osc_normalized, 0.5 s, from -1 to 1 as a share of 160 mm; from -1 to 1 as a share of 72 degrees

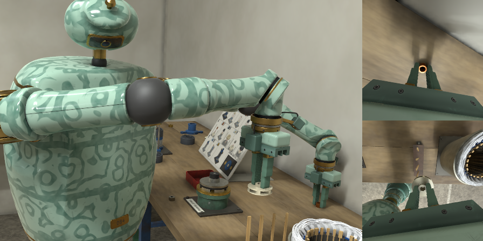R 442 162 1086, 1 -1 -100, 96 -27 1, 18. L 391 690 866, 0 1 -100, 97 -26 -1, 19. Base. Camera 886 -678 1412, -62 76 -20, 77 64 5

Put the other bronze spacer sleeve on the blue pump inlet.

[0.000, 0.000, 0.000, 0.000, 0.000, 0.000, 0.79, -0.010, -0.041, 0.166, -0.003, 0.003, 0.034, 0.99, 0.000, 0.000, 0.000]
